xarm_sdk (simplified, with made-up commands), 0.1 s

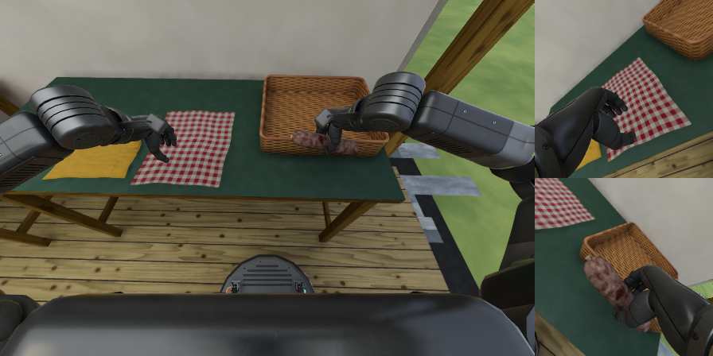R 446 -162 955, -1 0 -100, 98 21 -1, 38, tips 15 20 124, 21 73 125, 4 74 125, -12 74 122, -28 70 109. L 420 272 955, 0 0 -100, -100 0 0, 43, tips 15 -18 125, 21 -76 125, 4 -76 125, -12 -77 122, -27 -79 109. Base. Head 0 54. Camera 99 0 1332, 52 0 -85, 0 -100 0
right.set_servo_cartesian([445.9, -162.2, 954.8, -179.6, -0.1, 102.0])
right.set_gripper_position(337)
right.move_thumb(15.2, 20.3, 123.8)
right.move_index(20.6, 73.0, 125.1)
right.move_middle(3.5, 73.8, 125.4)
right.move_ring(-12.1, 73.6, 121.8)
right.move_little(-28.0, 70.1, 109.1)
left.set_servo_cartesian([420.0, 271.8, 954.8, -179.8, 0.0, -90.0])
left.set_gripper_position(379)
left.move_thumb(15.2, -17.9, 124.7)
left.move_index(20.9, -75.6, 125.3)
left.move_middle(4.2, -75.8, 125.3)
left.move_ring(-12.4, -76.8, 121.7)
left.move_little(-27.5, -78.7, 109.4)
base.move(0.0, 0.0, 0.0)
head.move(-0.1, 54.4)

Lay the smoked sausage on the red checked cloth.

right.set_servo_cartesian([472.7, -110.4, 955.8, -180.0, 0.0, 98.3])
right.set_gripper_position(206)
right.move_thumb(14.9, 40.3, 118.9)
right.move_index(21.1, 62.2, 122.5)
right.move_middle(3.9, 66.5, 123.4)
right.move_ring(-11.7, 70.7, 121.4)
right.move_little(-27.9, 69.9, 109.1)
left.set_servo_cartesian([419.9, 272.0, 954.9, -179.8, 0.0, -90.0])
left.set_gripper_position(377)
left.move_thumb(14.8, -18.1, 123.9)
left.move_index(20.9, -76.2, 125.2)
left.move_middle(4.2, -75.8, 126.0)
left.move_little(-27.4, -78.6, 109.4)
base.move(-0.1, 0.0, 0.0)
